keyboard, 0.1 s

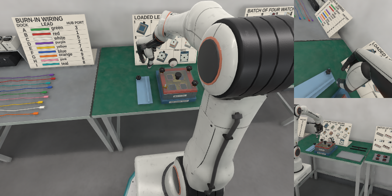R -6 539 635, 2 100 -1, -59 2 81, 18, tips 21 38 177, 21 94 178, 9 62 105, -14 57 94, -30 56 85. Base. Head -6 54. Camera 673, 0 81 59, 100 0 0

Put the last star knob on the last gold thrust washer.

> a10 f8 w1 q6
